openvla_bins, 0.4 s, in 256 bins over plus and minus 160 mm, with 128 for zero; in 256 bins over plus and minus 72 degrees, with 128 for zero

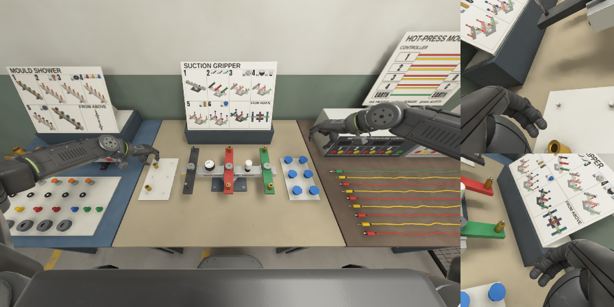R 327 -41 567, 0 61 79, -64 -61 46, 40, tips 13 13 105, 20 65 105, 5 66 105, -8 33 55, -18 32 50. L -362 36 713, 0 61 79, -70 57 -43, 27, tips 12 -20 104, 20 -59 105, 6 -59 105, -8 -34 55, -18 -33 50. Base. Head 0 52. Camera 647, 0 -61 -79

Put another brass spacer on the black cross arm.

128 128 128 128 128 128 127 128 128 128 128 128 128 128 128 128 128 128 128 128 128 128 128 142 145 127 129 129 56 128 125 128 128 132 128 128 132 128 128 128 128 128 128 128 128 128 128 128 128
